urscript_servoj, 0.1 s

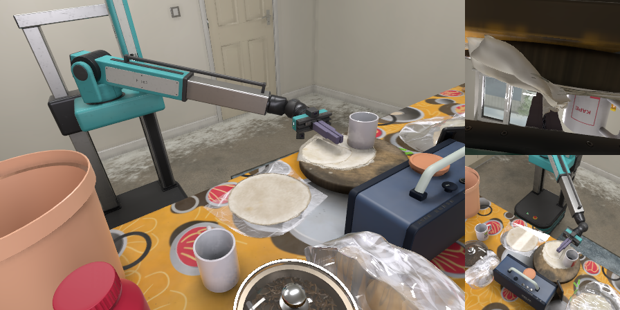R joints -52 74 296 -95 -62 -73, 793 577 831, 99 -16 -5, 16 99 0, 2. Torso joints 552. Camera 1330 -21 1246, -79 35 -50, 47 87 -12
servoj([-0.9135, 1.2888, 0.296, -1.6667, -1.0835, -1.2764])
rq_move(251)
set_torso([0.552])

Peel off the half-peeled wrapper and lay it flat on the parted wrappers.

servoj([-0.9055, 1.2629, 0.293, -1.6977, -1.1014, -1.2411])
rq_move(255)
